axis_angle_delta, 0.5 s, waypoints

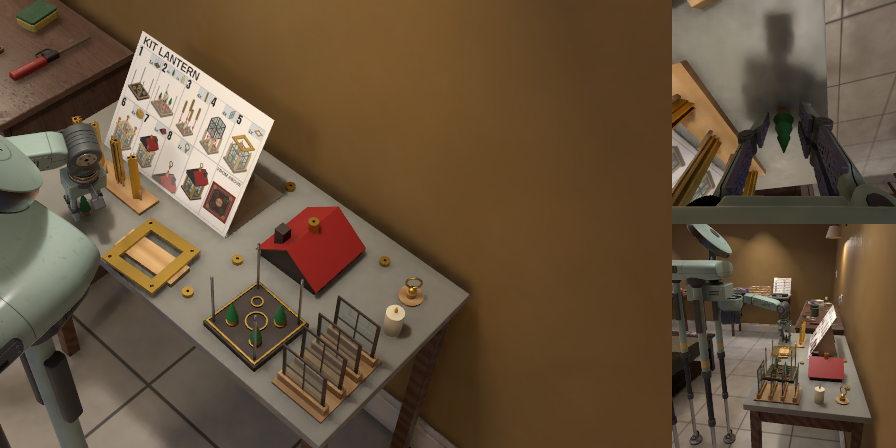R 548 257 30, 9 23 -97, -92 40 1, 37. Base. Camera -303 -812 1504, 59 30 -75, 54 -84 8

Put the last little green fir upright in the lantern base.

position: 0.0 0.0 0.0; rotation: -0.22 -0.42 -0.88 0.1; gripper: 2.2
